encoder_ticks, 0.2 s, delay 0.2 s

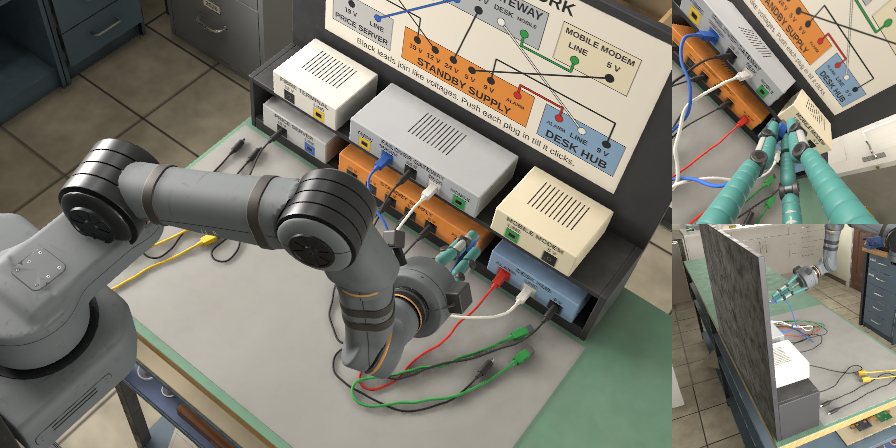R joints -2 73 66 105 77 81 -104, 604 -299 194, 94 8 -34, 34 3 94, 16. Torso joints 909. Base. Camera -140 -603 1257, 48 36 -80, 64 -77 4
2029,2881,2798,3246,2924,2969,868,16,909,0,0,2048

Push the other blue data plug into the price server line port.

2028,2881,2798,3247,2924,2969,868,0,909,0,17,2048
